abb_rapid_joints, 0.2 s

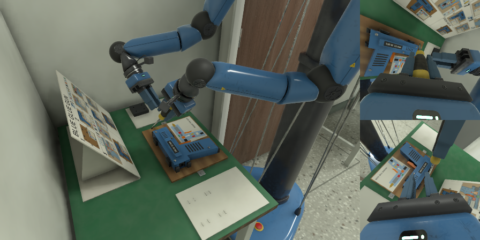R joints 7 24 61 40 -110 35, 496 -130 960, -33 64 -69, 66 68 32, 26. L joints -23 2 99 21 -73 -136, 485 -43 980, 29 -50 -82, 28 -77 57, 30. Torso joints 832. Base. Camera 660 542 1432, -28 -73 -62, -93 37 -1
T_ROB_R: MoveAbsJ [6.7,23.8,61.1,39.7,-110.0,35.3], vmax, fine, tool0;
T_ROB_R: g_MoveTo 26.0;
T_ROB_L: MoveAbsJ [-23.4,2.4,99.3,20.9,-73.3,-135.6], vmax, fine, tool0;
T_ROB_L: g_MoveTo 29.9;
Set_torso [832.0];
Set_base [0.0,0.0,0.0];

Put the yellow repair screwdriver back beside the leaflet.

T_ROB_R: MoveAbsJ [5.3,29.5,50.6,41.3,-108.6,49.1], vmax, fine, tool0;
T_ROB_L: MoveAbsJ [-23.4,2.4,99.3,21.0,-73.3,-135.7], vmax, fine, tool0;
T_ROB_L: g_MoveTo 0.0;
Set_base [-0.1,0.0,0.0];
